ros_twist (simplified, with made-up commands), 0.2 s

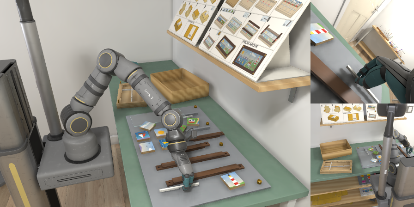R 400 -313 31, -1 0 -100, 1 -100 0, 1, tips 13 31 104, 17 45 106, 3 45 105. Base. Camera 184 -862 631, 19 87 -45, 97 -23 -3

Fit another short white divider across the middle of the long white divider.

twist: {linear: {x: 0.034, y: 0.106, z: 0.119}, angular: {x: 0.00, y: 0.00, z: 0.35}}
gripper: {position: 0.000}
thumb: {thumb_x: 0.000, thumb_y: 0.000, thumb_z: 0.000}
index: {index_x: 0.000, index_y: 0.000, index_z: 0.000}
middle: {middle_x: 0.000, middle_y: 0.000, middle_z: 0.000}
cmd_vel: {linear: {x: 0.000, y: 0.000}, angular: {z: 0.00}}
